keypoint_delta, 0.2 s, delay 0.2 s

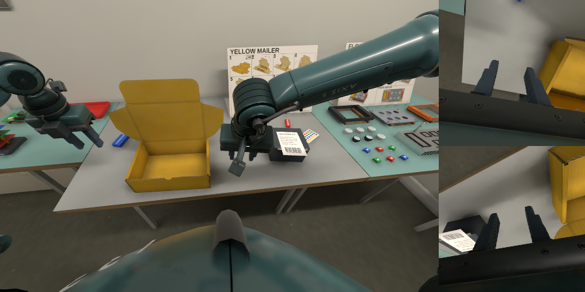R 62 333 288, 3 95 30, -100 1 8, 42. L -374 322 324, -2 99 14, 99 0 13, 42. Base. Head 3 46. Camera 1262, 0 72 70, 100 0 0

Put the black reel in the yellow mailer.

R590486493503510426491512446 L447498568506502477500502459 B500500500 E500500
